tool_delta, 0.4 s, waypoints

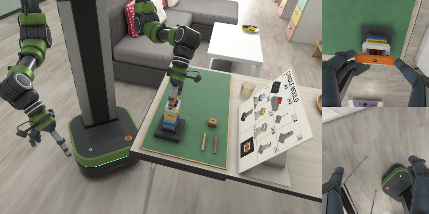R -351 659 529, 5 99 -12, -92 9 39, 126, tips 0 -75 146, 12 74 147, -12 74 147. L 84 568 720, -4 100 3, -29 2 -96, 78, tips 0 48 145, 12 -47 146, -12 -47 147. Base. Camera 1518, 4 65 76, 100 -6 0

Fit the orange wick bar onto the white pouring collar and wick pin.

R500500500500500500500 L500500511500500500486t500487500i500511500m500510500
